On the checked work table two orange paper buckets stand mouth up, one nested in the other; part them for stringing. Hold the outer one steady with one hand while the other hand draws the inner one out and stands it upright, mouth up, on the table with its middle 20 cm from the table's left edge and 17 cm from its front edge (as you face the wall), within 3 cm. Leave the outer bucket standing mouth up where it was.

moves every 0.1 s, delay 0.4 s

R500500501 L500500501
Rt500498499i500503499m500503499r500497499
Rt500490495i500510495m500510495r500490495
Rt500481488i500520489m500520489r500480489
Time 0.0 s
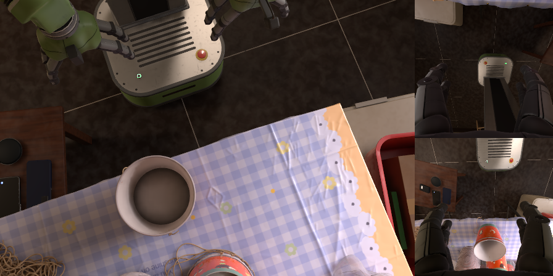C581 R446677313500600500594500534126t518426647i518574647m482574647r482426647e414642377 L521686339500600500406500466126t518574647i518426647m482426647r482574647e507644412

Rt500477483i500524484m500524484r500476484
Rt500482485i500520486m500520486r500480486
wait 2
Ri500502498m500502498r500498498
Lt500499500i500501500m500501500r500499500
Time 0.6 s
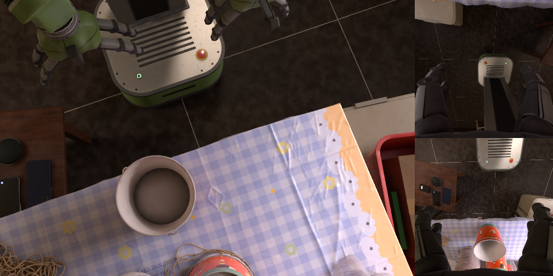C581 R446677313500600500594500534126t518403631i518597633m482597633r482403633e414642377 L521686339500600500406500466126t518574647i518426647m482426647r482574647e507644412

R499502499499499501500 L499499499t500494500i500506500m500506500r500494500
R498506498497497503500 L498499497499500500500t500488500i500512500m500512500r500488500
R496512495493492507500 L496499492497499499500t500489500i500512500m500512500r500488500
R494519492490487511500 L495499487496499499500t500491500i500511500m500511500r500489500
R494522489488482514500 L493498482495498498500t500494500i500511500m500511500r500489500
R495522488486479516500 L491498477494498498500t500495500i500511500m500511500r500489500
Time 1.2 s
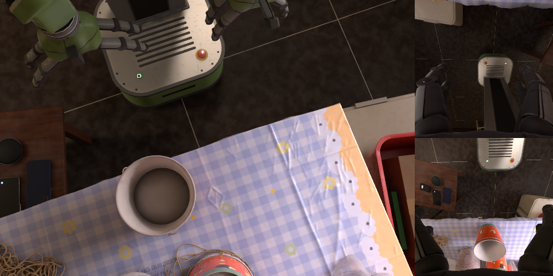C581 R446679313498600498593502536126t518399627i518602629m482602629r482398629e413643377 L521686338500600500406500466120t518568647i518432647m482432647r482568647e507644411

R496520488486476517500 L489498473493498498500t500495500i500511500m500511500r500489500
R497517488487475517500 L489498472492498498500t500493500i500511500m500511500r500489500
R499514489488475517500 L489499473491498498500t500492500i500511500m500511500r500489500
R501513490488475518500 L489499473491498498500t500492500i500511500m500511500r500489500
R502512491489475519500 L489499472492497498500t500491500i500512500m500512500r500488500
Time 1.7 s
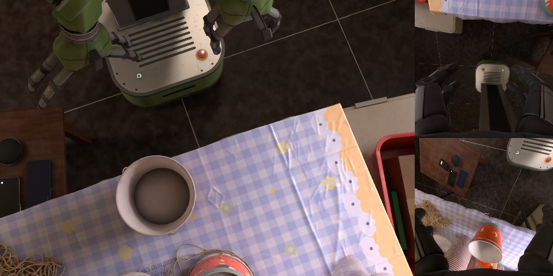C581 R443689306477594473572535560126t518399627i518601629m482601629r482399629e410654380 L517685327503599491407500463091t518556647i518449647m482449647r482551647e508648406

R503511491490475519500 L489500472492497498500t500491500i500512500m500512500r500488500
R504510491490475520500 L489501472491498497500t500491500i500512500m500512500r500488500
R505510491490475520500 L489502472491498497500t500490500i500511500m500511500r500489500
R506510492490476521500 L489502473491498498500t500488500i500506500m500506500r500494500
R507511492490477521500 L489502473491497498500t500488500i500505500m500505500r500495500
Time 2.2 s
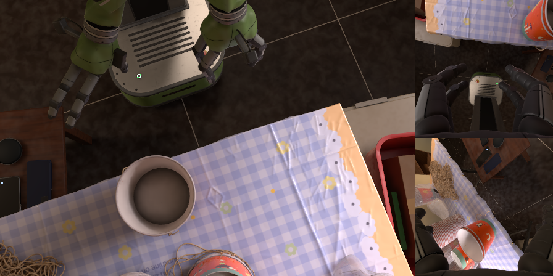C581 R443696299468575443522565573126t518399627i518601629m482601629r482399629e404658383 L511685312508597477409498459062t518543647i518466647m482466647r482534647e508653398

R509510492491478522500 L489503473491497497500t500498499i500503499m500503499r500497499
R510511493491478523500 L489504473491498497500t500491497i500516495m500516495r500484495
R511512493490478523500 L490504473491498498500t500496500i500501500m500501500r500499500
R511513494490478523500 L490505473491498498500t500492499i500509498m500509498r500491498
R512513494490479524500 L490505473491497497500t500484496i500518493m500518493r500482493
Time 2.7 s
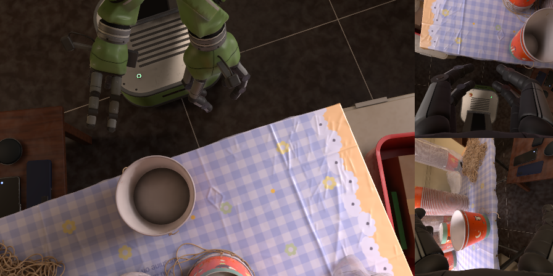C581 R447701293473551418464573558126t518399627i518601629m482601629r482399629e398660384 L505687296515592463411496455036t518528647i518476647m482476647r482524647e506656391

R514514495490480524500 L489506473491497497500t500500501i500495501m500495501r500505501
R516516496490481524500 L490507473491498498500
R517518496490481524500 L490508474491498498500i500484505r500516505
R518520492490481525500 L490508475491498497500m500492502
R520522488490481525500 L491507477492498497500
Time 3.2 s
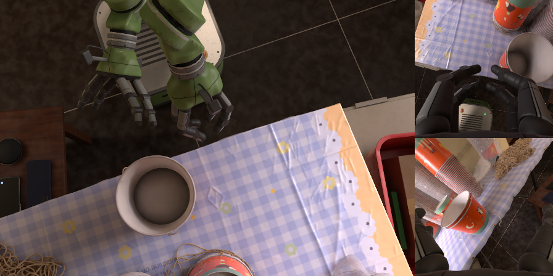C581 R455708289493525403416551519126t518399627i518601629m482601629r482399629e397663384 L499690279522583449413493451012t518517645i518489643m482489643r482511643e502658384

R521523480491483522500 L493507479492498498500r500501500
R521521471493487518500 L493507482493498498500
R517515468495492512500 L494506486495499498500
R511509470498496506500 L496504489496499499500
R506504477499498503500 L497502492496499500500
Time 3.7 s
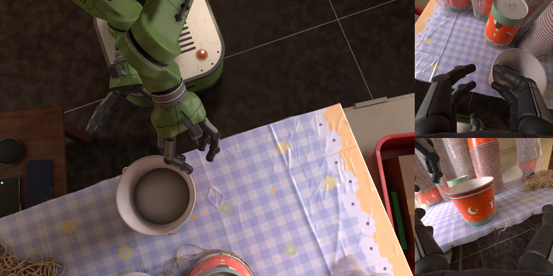C581 R465718283516511402402513486126t518399627i518601629m482601629r482399629e404668382 L495693267527575440415490449030t518523647i518477647m482477647r482523647e499659377

R504501486 L498502496
R502499494
R500499498
L500500501500500499500
hold
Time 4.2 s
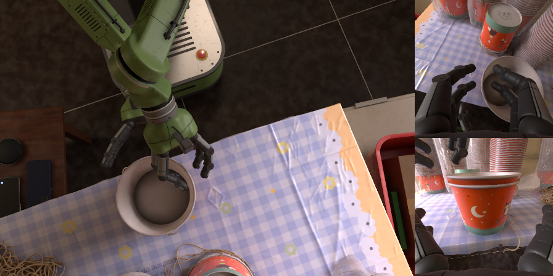C581 R471723269523508403403499477126t518399627i518601629m482601629r482399629e415670374 L492696260529570435415487448030t518523647i518477647m482477647r482523647e497659374

hold
L501499502
L501499502
hold
R501498502
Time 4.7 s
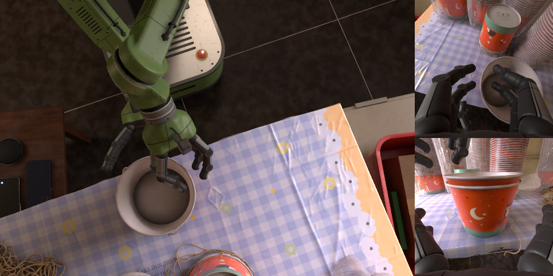C581 R471723268522508403403500477126t518399627i518601629m482601629r482399629e415671374 L492696260530570435415488448030t518523647i518477647m482477647r482523647e497659374

hold
hold
R500500499t500501501i500499501m500499501r500501501
R503504488t500506505i500493504m500493504r500507504
R505509476t500512510i500487508m500487508r500513508
R507510470t500512509i500487508m500487508r500513508
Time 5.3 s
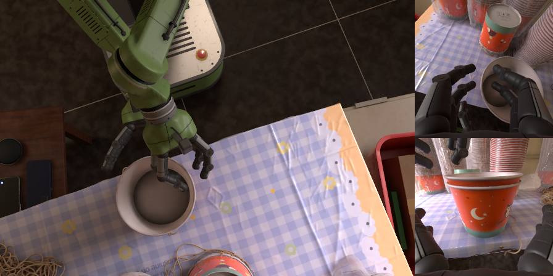C581 R471723269522508403403500477126t518399627i518601629m482601629r482399629e415670374 L493696260530570435415488448030t518523647i518477647m482477647r482523647e497659374

R506509472501500500500t500512509i500488508m500488508r500512508
R505505480t500511508i500489508m500489508r500511508
R503502489t500509507i500488508m500488508r500512508
R501500496t500510506i500488507m500488507r500512507
Rt500510504i500488504m500488504r500512504
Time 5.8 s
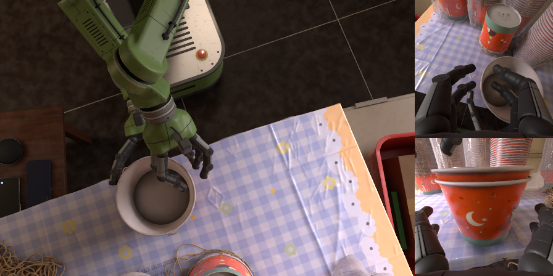C581 R474727257523508403403500477126t518412637i518588638m482588638r482412638e424671363 L493696260530570435415488448030t518523647i518477647m482477647r482523647e497659374

Rt500497498i500499500m500494502r500506502
Rt500498498i500497501m500500501r500500501
Rt500502501i500491504m500495503r500505503
Ri500490504m500493503r500508503
hold
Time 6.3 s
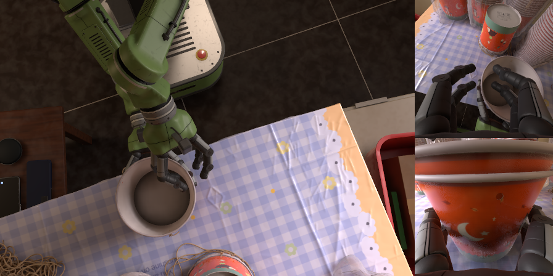C581 R474728254523509403403500477126t518422644i518579644m482575645r482425646e426670360 L493696260530570435415488448030t518523647i518477647m482477647r482523647e497659374

Ri500492503 L501502498
Rm500495501 L503506495
L503512494500500501500
L502516495
L502516498
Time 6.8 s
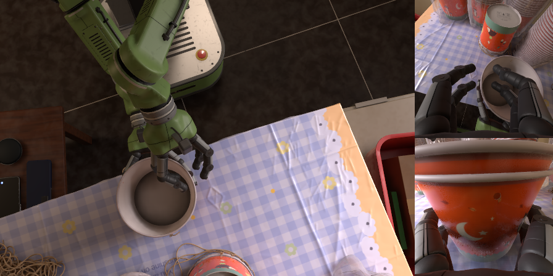C581 R474728254523509403403500477126t518420643i518577644m482573647r482424646e426670360 L493696260530570435415488448030t518523647i518477647m482477647r482523647e497659374

L501510500
L500505501
hold
hold
hold
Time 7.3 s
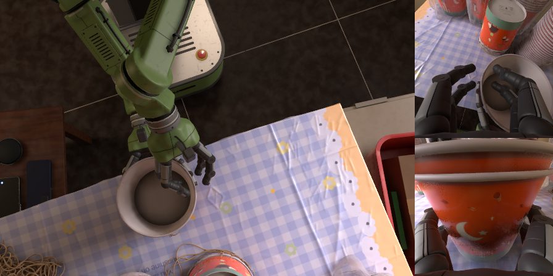C581 R474728254523509403403500477126t518420643i518577644m482573646r482425646e426670360 L494703257529571436415488448030t518523647i518477647m482477647r482523647e497659372

hold
hold
L500498502
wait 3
Lm500509501r500491501
Lm500517494r500483494
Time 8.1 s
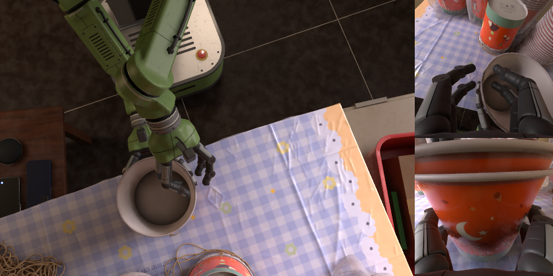C581 R474728254523509403403500477126t518420643i518577644m482573646r482425646e426670360 L494704258529570435415488448030t518523647i518477647m482477647r482523647e497659372

Lm500517494r500483494
Lm500517493r500483493
Lm500516492r500484492
Lm500516492r500484491
hold
Rt500503501i500493503m500494503
Lm500516491
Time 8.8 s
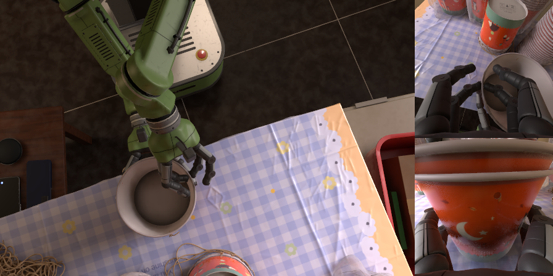C581 R474728254523509403403500477126t518420643i518577644m482573646r482425646e426670360 L494704258529570435415488448030t518523647i518477647m482491643r482506642e497659372

hold
Lr500486492
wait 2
L501496501499500501500
L501492501
L501484501498500502500
L500477502498500503500
Rt500502501m500495501r500508503 L501471503498500504500
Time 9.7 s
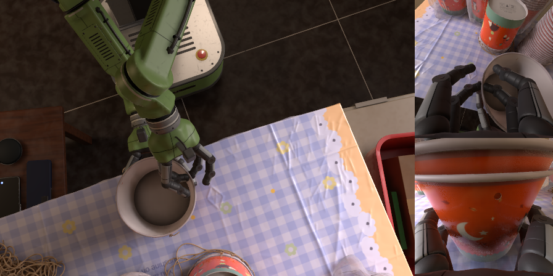C581 R474728254522509403403500477126t518420643i518577645m482573647r482425646e426670360 L494703258529570435416487448030t518523647i518477647m482491643r482505641e497659372

L501464502497500504500
Ri500495502m500496501 L501460501497500504500
L501457501497500505500
L501458502497500505500
L501461502497500505500r500487494
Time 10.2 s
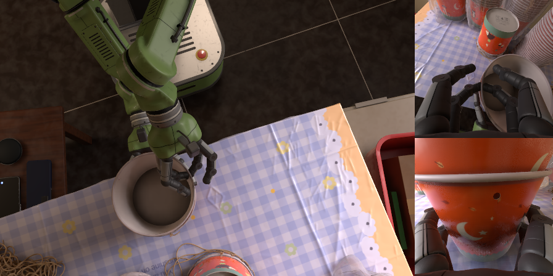C581 R474728254523509403403500477126t518421644i518576645m482572647r482426646e426670360 L494688258525569432416480449030t518523647i518477647m482493642r482504640e498658374

L501470501
L501480501499500502500
L500491501
Rt500502500i500494502r500505502
hold
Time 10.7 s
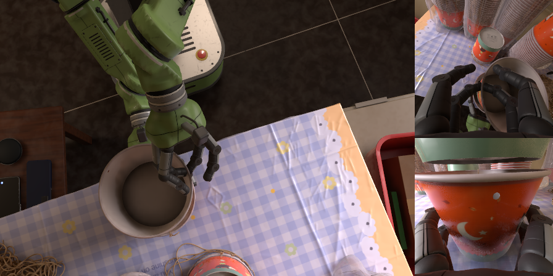C581 R474728254523509403403500477126t518422644i518575646m482571647r482426646e426670360 L494670258520568429418471450030t518523647i518477647m482493642r482504641e499655373

hold
Ri500496502m500498501r500504502 L506499502
Rt500500501i500499500m500499500r500501500 L513499502
Rt500499500i500501500m500501500r500499500 L525499502
Rt500498500i500502499m500502499 L537499503499498500500
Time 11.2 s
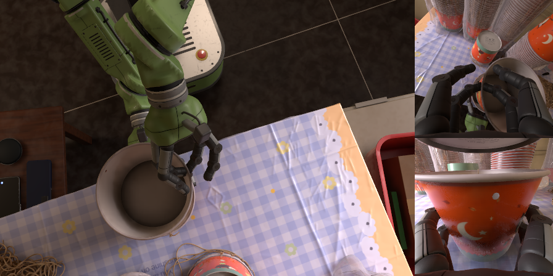C581 R474728254522509403403500477126t518423644i518574646m482570648r482427647e426670360 L494668258519568429418471450030t518523647i518477647m482493642r482504641e499654372

R500499503t500498499i500503499m500503499r500498499 L546500505499496500500
R499499505t500497499i500503499m500503499r500497499 L552501507500494500500
R498498509t500495497i500505497m500506497r500494497 L553502508500493500500
R497496513t500492495i500509494m500512493r500490493 L553505509500491500500
R496496518t500489492i500513491m500517489r500486490 L552509510499488499500
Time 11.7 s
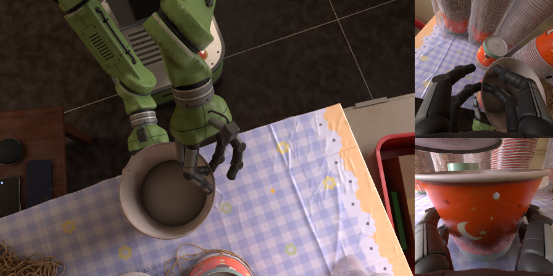C581 R474728254523509403403500477126t518420643i518576645m482572647r482425646e426670360 L512669259522567429420470447030t518523647i518477647m482493642r482504641e504656375

R495496522t500486489i500517489m500520487r500482488 L550512511499487499500
R494495525t500486488i500519488m500520487r500481488 L548517511499486499500
R493495526 L547522511500485499500
R493495527i500507495 L543528510500486499500
R494495527 L538533508499488500500
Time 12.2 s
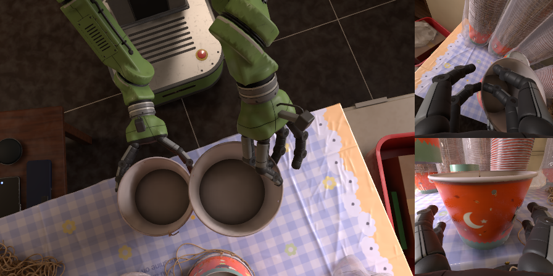C581 R473727261522509403403500477126t518408635i518589637m482588637r482411637e421671367 L538672263533567433430470435030t518523647i518477647m482493642r482504641e510657377

R494495527 L532538506499492500500
R493495526 L525539504500496499500
R494495525 L517538502
R495496523 L510533501
R495497519 L505527501
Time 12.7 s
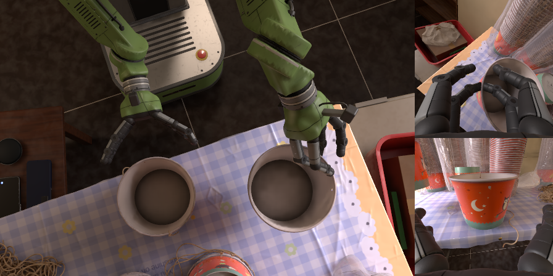C581 R469724277522509403403500477126t518400627i518602629m482602629r482398629e411670377 L562691268547567442446470421030t518523647i518477647m482493642r482504641e514660378

R496497515 L502521501499500500500
R497498510 L500513501
R499498507 L499509501
hold
hold
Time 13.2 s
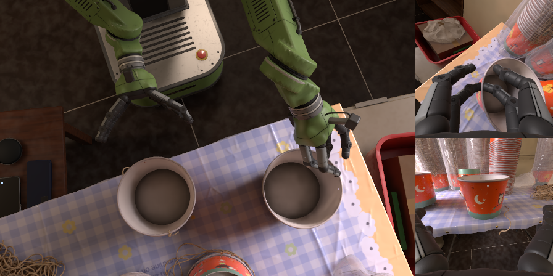C581 R467722287523509403403500477126t518399627i518602629m482602629r482398629e404669382 L566706268548566443447470421030t518523647i518477647m482493642r482504641e516663378

L500500501
hold
Lm500511494r500490495
Lm500503498r500497498
Lm500499500r500501500
Lt500502500i500498500m500498500r500502500
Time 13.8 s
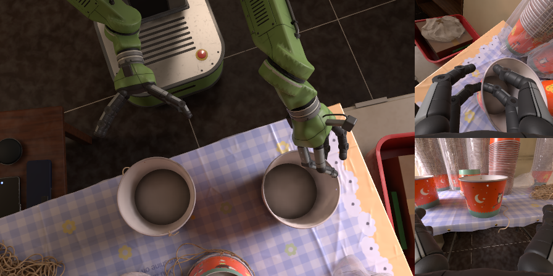C581 R466722288522509403403500477126t518399627i518602629m482602629r482398629e403668382 L566707268548566442447470421030t518523647i518477647m482492642r482505641e516663379

Lt500503500i500497500m500498500r500502500
Lt500504500i500496500m500497500r500502500
Lt500506500i500494500m500492502r500508502
Lm500485503r500517504
Lt500502500i500498500m500485504r500518505
Lm500488503r500514504
L499498501r500508502
L499493501r500505501
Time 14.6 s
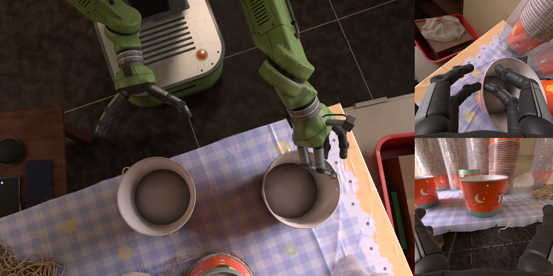C581 R466722288522509403403500477126t518399627i518602629m482602629r482398629e403668382 L566708268548566442447470421041t518529647i518472647m482486643r482510642e516663379

L499487503m500498500
L496478508
L492470516
L487467526
L483470535
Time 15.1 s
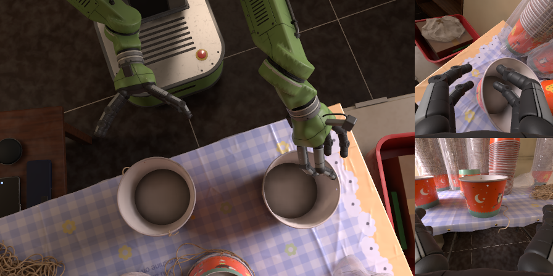C581 R466722288522509403403500477126t518399627i518602629m482602629r482398629e403668382 L566706268548566442446470421043t518530647i518471647m482472647r482528647e515663379

L481477538
L483483536
L487490527
L492494517
L496498508
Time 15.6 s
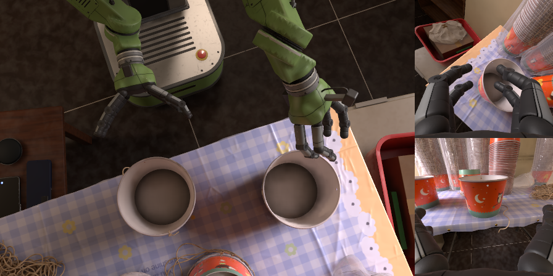C581 R466722288523509403403500477126t518399627i518602629m482602629r482398629e403668382 L560691280548566442446470421043t518530647i518471647m482471647r482529647e511664392

hold
hold
hold
hold
hold
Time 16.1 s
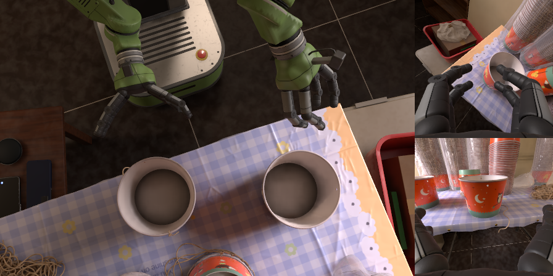C581 R466722288522509403403500477126t518399627i518602629m482602629r482398629e403668382 L555687290548566442447470421043t518530647i518471647m482471647r482529647e509664400

hold
hold
hold
hold
hold
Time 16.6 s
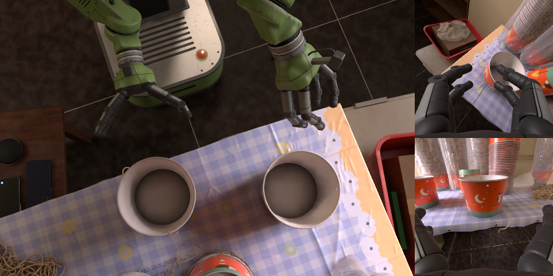C581 R466722288523509403403500477126t518399627i518602629m482602629r482398629e403668382 L555687290548566442447470421043t518530647i518471647m482471647r482529647e509664400

hold
hold
hold
hold
hold
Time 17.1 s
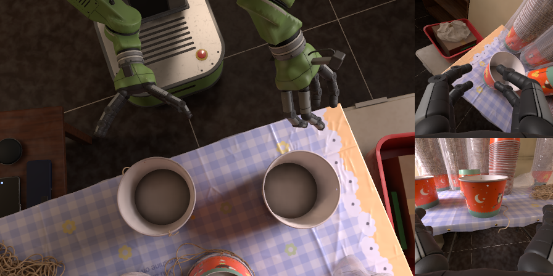C581 R466722288523509403403500477126t518399627i518602629m482602629r482398629e403668382 L555687290548566442447470421043t518530647i518471647m482471647r482529647e509664400

done
